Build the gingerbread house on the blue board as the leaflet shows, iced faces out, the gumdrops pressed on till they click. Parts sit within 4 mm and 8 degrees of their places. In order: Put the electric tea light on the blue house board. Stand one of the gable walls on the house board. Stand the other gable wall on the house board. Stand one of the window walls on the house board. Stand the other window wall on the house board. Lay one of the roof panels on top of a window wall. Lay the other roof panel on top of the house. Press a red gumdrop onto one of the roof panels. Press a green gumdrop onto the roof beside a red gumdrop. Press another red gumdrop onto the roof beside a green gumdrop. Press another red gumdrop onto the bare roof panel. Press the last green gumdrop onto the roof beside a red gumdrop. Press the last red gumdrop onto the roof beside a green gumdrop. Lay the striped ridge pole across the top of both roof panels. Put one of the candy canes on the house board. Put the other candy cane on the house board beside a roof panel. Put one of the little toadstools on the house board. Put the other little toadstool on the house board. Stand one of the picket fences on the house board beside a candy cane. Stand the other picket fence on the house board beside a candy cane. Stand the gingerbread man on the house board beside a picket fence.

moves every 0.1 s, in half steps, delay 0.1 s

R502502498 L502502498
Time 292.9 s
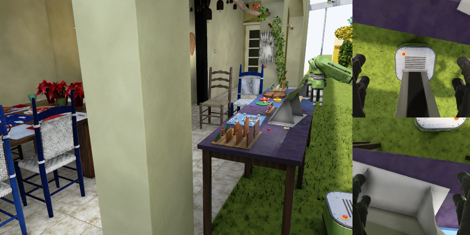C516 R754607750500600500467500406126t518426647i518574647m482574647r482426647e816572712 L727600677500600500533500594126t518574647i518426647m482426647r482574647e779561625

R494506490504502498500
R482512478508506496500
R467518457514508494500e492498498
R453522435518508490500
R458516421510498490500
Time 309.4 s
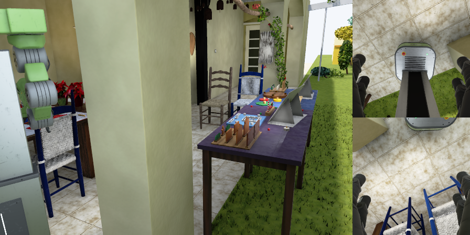C516 R301608594500600500415500447126t518426647i518574647m482574647r482426647e346573534 L255601564500600500585500553126t518574647i518426647m482426647r482574647e265561487

B563507448
B564506447
B565506447
B565507447
B564507447
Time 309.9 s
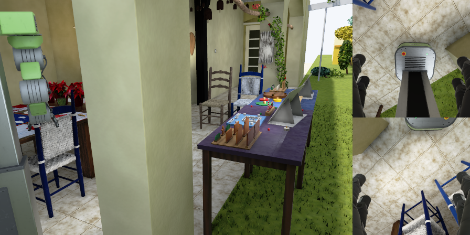C516 R302608622500600500407500464126t518426647i518574647m482574647r482426647e335573555 L251601601500600500593500536126t518574647i518426647m482426647r482574647e247561524

B564506447
B564506447
B563507448
B561507449
B560506450
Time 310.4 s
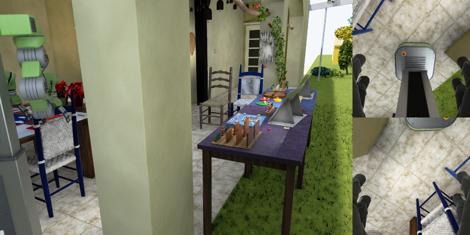C516 R309608650500600500402500482126t518426647i518574647m482574647r482426647e328573578 L254601639500600500598500518126t518574647i518426647m482426647r482574647e235561564

B559506451
B558506453
B556506454
B553506456
B550506458
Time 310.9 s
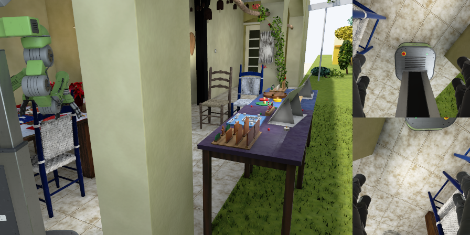C516 R319608673500600500400500500126t518426647i518574647m482574647r482426647e326573599 L264601672500600500600500500126t518574647i518426647m482426647r482574647e232561601

B548506461
B546505463
B543505465
B539505467
B536504470
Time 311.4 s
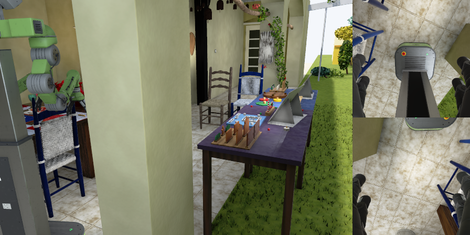C516 R330608690500600500401500513126t518426647i518574647m482574647r482426647e327573617 L275601696500600500599500487126t518574647i518426647m482426647r482574647e234561632

B533504473
B529504476
B525504478
B522503481
B519502485
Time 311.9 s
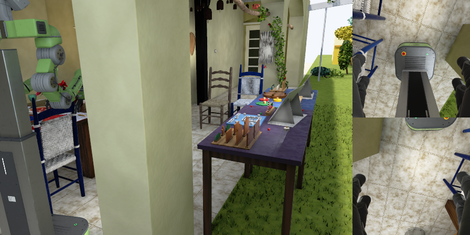C516 R338609701500600500402500522126t518426647i518574647m482574647r482426647e328573628 L284601711500600500598500478126t518574647i518426647m482426647r482574647e238561652

B515502488
B511501491
B506501494
hold
hold
